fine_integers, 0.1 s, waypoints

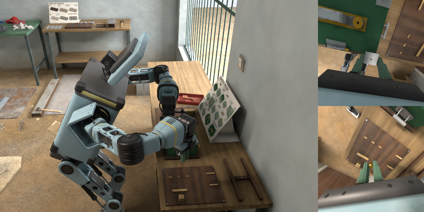R 491 -312 172, 0 0 -100, 67 74 0, 13. L 422 -102 156, 0 0 -100, 5 -100 0, 37. Base. Camera 352 -1317 1089, 1 85 -52, 100 -2 0
49091,-31168,17177,-11239,-29315,28,1283,42195,-10222,15578,-31369,-763,-62,3727,0,0,0

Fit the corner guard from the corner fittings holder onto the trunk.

49100,-31154,17181,-11039,-29307,58,36,42385,-10178,15230,-31367,-766,-59,2734,1,0,0
